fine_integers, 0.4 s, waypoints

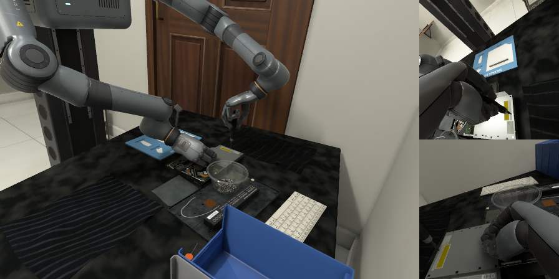R 471 158 533, 25 74 -63, 95 -32 1, 0, tips 17 42 122, 24 53 125, 6 44 71, -13 41 63. L 480 275 620, -1 -5 -100, 90 44 -3, 8, tips 17 -34 123, 24 -58 124, 6 -59 124, -14 -43 56. Base. Camera 883 -468 960, -50 74 -44, 81 59 7
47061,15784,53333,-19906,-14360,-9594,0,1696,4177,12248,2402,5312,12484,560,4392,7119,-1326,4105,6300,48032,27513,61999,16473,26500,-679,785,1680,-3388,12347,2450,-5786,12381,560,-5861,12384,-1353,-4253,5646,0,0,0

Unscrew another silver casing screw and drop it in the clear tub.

47105,15783,53245,-19857,-14289,-9635,18,1621,4348,12231,2398,5040,12446,560,4385,7165,-1309,4009,6378,47744,27387,61866,3914,30790,-377,0,2082,-6883,10648,2250,-3792,11479,560,-3887,11205,-1340,-4239,5664,-1,23,-1
